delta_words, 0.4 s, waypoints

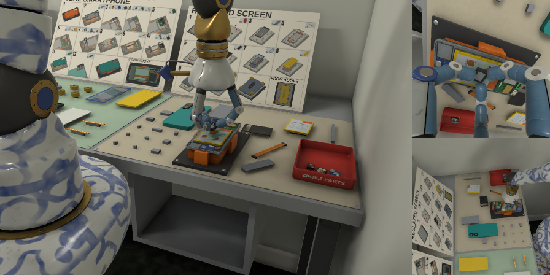R 19 269 630, 3 100 3, 52 -4 85, 19, tips 0 -17 132, 15 9 133, -16 9 133. Base. Camera 324, 1 42 91, 100 -3 0

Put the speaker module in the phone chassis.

R left 29 down 6 near 46 ccw 11 close 15t500502498i495498497m505497497 B500500500
